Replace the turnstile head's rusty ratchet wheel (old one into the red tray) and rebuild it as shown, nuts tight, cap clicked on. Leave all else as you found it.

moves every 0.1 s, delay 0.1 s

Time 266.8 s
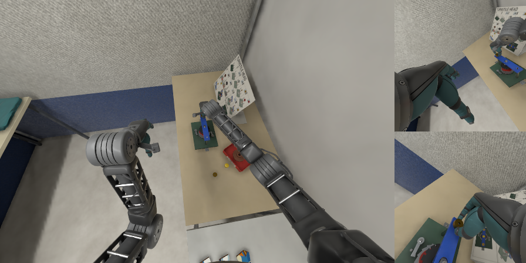C563 R510680374500600500485500599011t512528624i516561626m507545563r489543556e566625275 L454618302499600500516500401096t515512623i521394624m504394625r487393622e456644228 E491563

Rt511526491i504476490
hold
hold
hold
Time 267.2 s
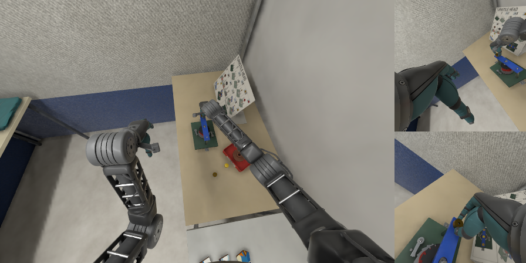C563 R510680374500600500484500599011t512528624i516561626m507545562r489543556e566625275 L454618302499600500516500401096t515512623i521394624m504394625r487393622e456644228 E491563

Rt507517495i502484494
Rt502504499i500496499
Rt500498500i500501500
Rt500496500i500503500
Rt501494500i500508500m500500501r500500501
Rt502490500i499513499m500499505r500499505
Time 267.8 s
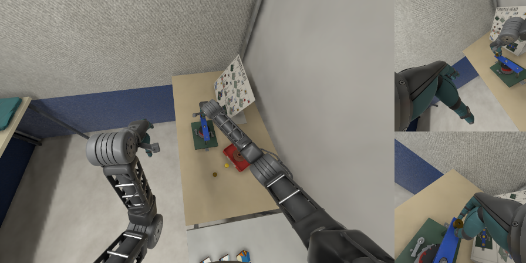C563 R510680374500600500484500599015t512524624i516564626m507545562r489543556e566625275 L454618302499600500516500401096t515512623i521394624m504394625r487393622e456644228 E491563

Rt502494500m500498507
Rt502498501i499505500m499498507r500499505
Rm499499507r501499505
Rt501502500
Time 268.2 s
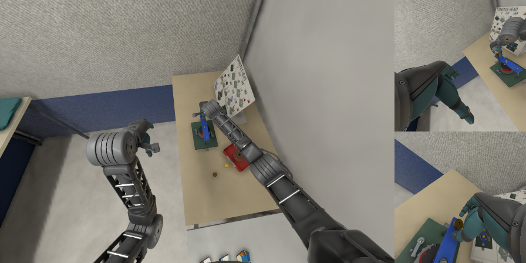C563 R510680374500600500485500599027t514518624i515575625m506543570r489542562e566625275 L454618302499600500516500401096t515512623i521394624m504394625r487393622e456644228 E491563

R500499500r500499504
R500495500r500499502
R500489500m500501501
R501483500
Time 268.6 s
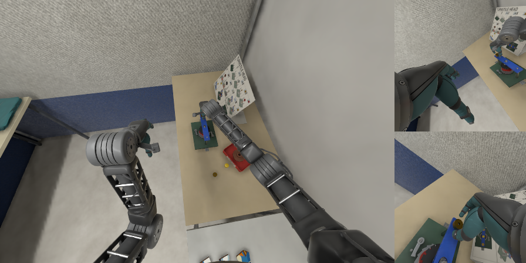C563 R510678374500600500484500599025t515520624i515575626m506543573r490540566e566625275 L454618302499600500516500401096t515512623i521394624m504394625r487393622e456644228 E491563

R501478499500499500500
R501472496500498500500
R502472491500495500500
R504481482500491500500
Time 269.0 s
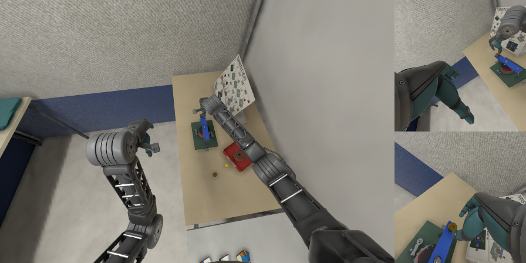C563 R510668372499600501481499598025t515520624i515575626m506544574r490540566e570625275 L454618302499600500516500401096t515512623i521394624m504394625r487393622e456644228 E491563

R506492473499486500500
R507498465499483499500
R507499463500481500500
R507500461500480500500
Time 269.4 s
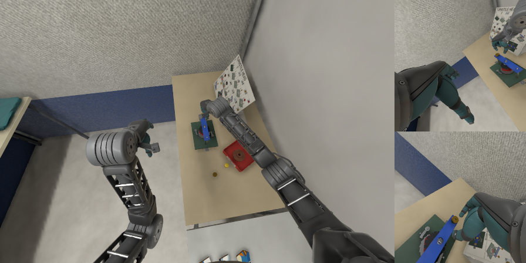C563 R512665362500600501464500593025t515520624i515575626m506544574r490540566e578628271 L454618302499600500516500401096t515512623i521394624m504394625r487393622e456644228 E491563

R508501461499479500500
R508501462499480500500
R508501462499480500500
R508502462499480500500e532496486
